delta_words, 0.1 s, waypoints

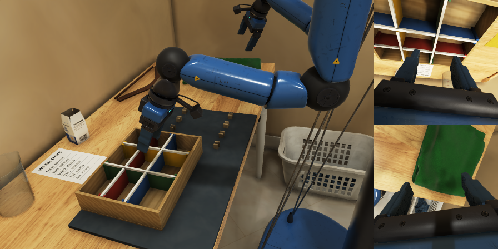R 217 386 1261, -30 88 37, -18 -44 88, 94. L -137 435 635, -39 92 7, -34 -7 -94, 60. Base. Camera 616, -5 53 85, 100 9 0

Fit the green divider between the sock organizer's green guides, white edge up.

R right 0 L right 11 near 2 tipaway 1 tipleft 4 B500499500
